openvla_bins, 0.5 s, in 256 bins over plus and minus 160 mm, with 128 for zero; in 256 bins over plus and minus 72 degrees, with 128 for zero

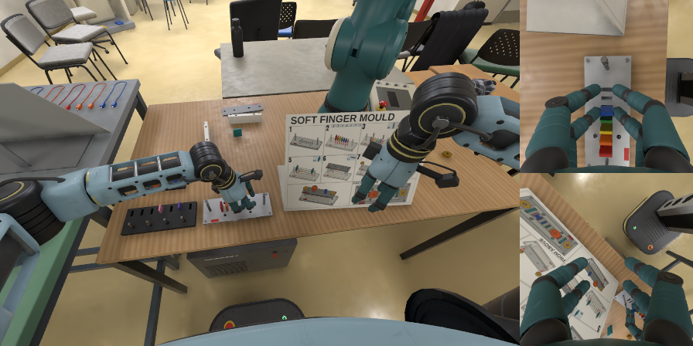R 245 44 445, 0 61 79, -59 64 -49, 48, tips 19 -32 131, 19 32 131, -19 32 131, -19 -32 131. L -40 82 609, 33 48 81, 13 83 -55, 14, tips 19 15 131, 19 -15 131, -19 -15 131, -19 17 132. Base. Camera 590, 0 -61 -79

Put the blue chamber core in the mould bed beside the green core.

128 128 128 128 128 128 110 128 128 128 128 128 128 128 128 128 128 128 128 128 126 129 119 127 127 31 128 128 128 128 128 128 128 128 128 128 127 127 128 128 128
